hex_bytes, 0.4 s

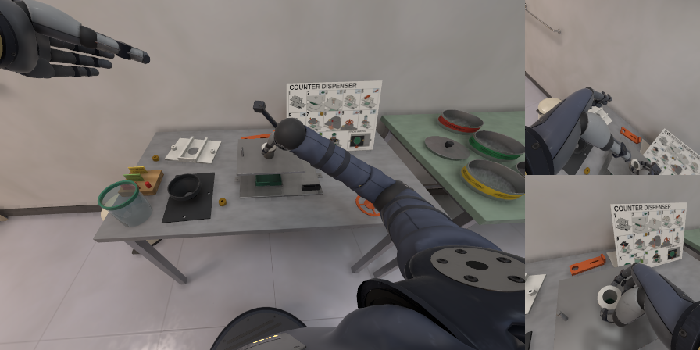R 25 403 515, -44 84 30, 56 -1 83, 30, tips 15 15 124, 15 76 125, 6 45 62, -10 42 56, -22 42 51. L -216 74 329, 55 44 70, 79 -2 -61, 96, tips 15 12 123, 21 -106 124, 4 -106 125, -13 -107 122, -28 -104 102. Base. Head -21 47. Camera 567, 0 73 68, 100 0 0

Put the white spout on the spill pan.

7BF7F6861800800800D8D800800800800800800800800800800800800800800800800800800800800800000800800800800800800800800800800800800800800800800800800800800
